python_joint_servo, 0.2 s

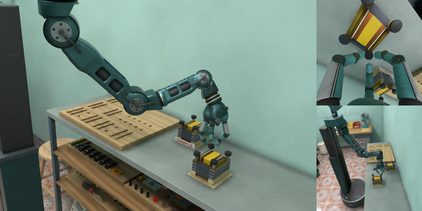R joints 26 38 76 -29 -86 -136, 537 -284 121, 0 1 -100, -26 97 1, 30, tips 0 -24 152, 20 12 152, -21 12 152. Torso joints 743. Base. Camera -315 -943 665, 61 71 -36, 77 -64 5
arm.servo_j([0.460, 0.658, 1.330, -0.501, -1.501, -2.380])
arm.gripper.move(0.030)
arm.move_thumb(0.000, -0.024, 0.152)
arm.move_index(0.020, 0.012, 0.152)
arm.move_middle(-0.021, 0.012, 0.152)
torso.move(0.743)
base.move(0.000, 0.000, 0.000)

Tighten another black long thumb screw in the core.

arm.servo_j([0.504, 0.602, 1.432, -0.260, -1.384, -2.783])
arm.move_thumb(0.000, -0.023, 0.152)
arm.move_index(0.021, 0.011, 0.152)
arm.move_middle(-0.021, 0.012, 0.153)
